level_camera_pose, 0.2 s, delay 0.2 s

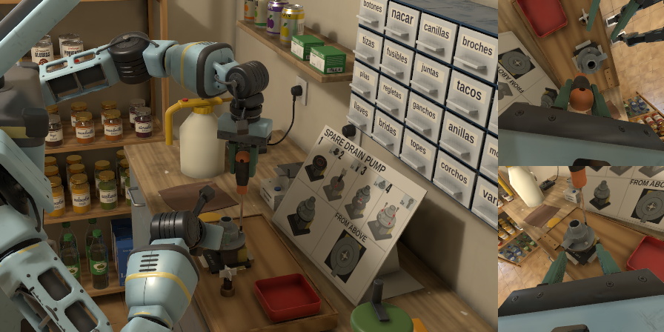R -55 721 1200, 31 53 79, 93 0 -36, 55. L 7 605 1295, -2 100 0, -95 -2 30, 33. Base. Camera 877, 1 42 91, 100 -3 0
R486680550531553579593500464055 L502651574498600500405498530033 B500500500

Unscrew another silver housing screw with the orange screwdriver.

L501651575499600500471499596000
